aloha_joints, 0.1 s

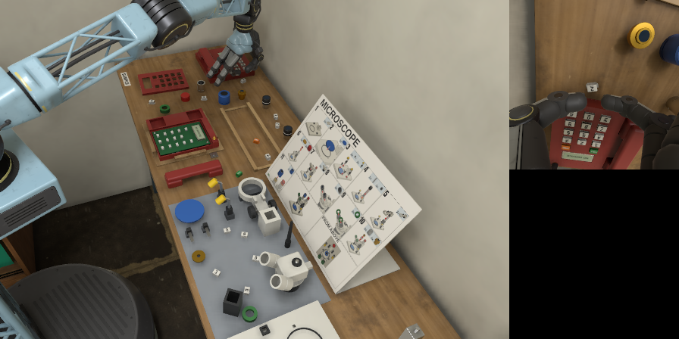R joints 2 77 34 40 -36 70 -146, 976 145 42, -1 0 -100, -98 22 1, 18, tips 0 -22 158, 30 125 157, 0 20 160, -30 122 159. Torso joints 493. Base. Camera 21 -802 933, 51 46 -72, 70 -71 5
[0.032, 1.347, 0.600, 0.704, -0.627, 1.218, -2.554, 0.12, 0.000, -0.022, 0.158, 0.030, 0.125, 0.157, 0.000, 0.020, 0.160, -0.030, 0.122, 0.159, 0.493, 0.000, 0.000, 0.000]

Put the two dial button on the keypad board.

[0.030, 1.356, 0.599, 0.696, -0.627, 1.215, -2.557, 0.12, 0.000, -0.022, 0.158, 0.030, 0.125, 0.156, 0.000, 0.020, 0.160, -0.030, 0.126, 0.156, 0.493, 0.000, 0.000, 0.000]
